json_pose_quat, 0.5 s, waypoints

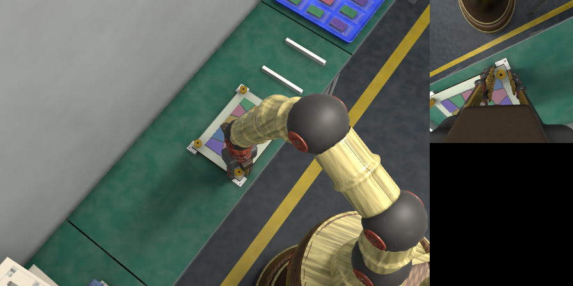R 441 -181 49, 0 0 -100, 59 81 0, 34. Base. Camera 261 308 1520, 18 -34 -92, -92 -40 -3
{"arm": {"position": [0.441, -0.181, 0.049], "rotation": [0.002, -0.312, -0.950, -0.001], "gripper": 0.034}, "base": [0.000, 0.000, 0.000]}

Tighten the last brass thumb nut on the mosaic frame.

{"arm": {"position": [0.442, -0.182, 0.050], "rotation": [0.002, -0.360, -0.933, -0.002], "gripper": 0.022}, "base": [0.000, 0.001, 0.000]}
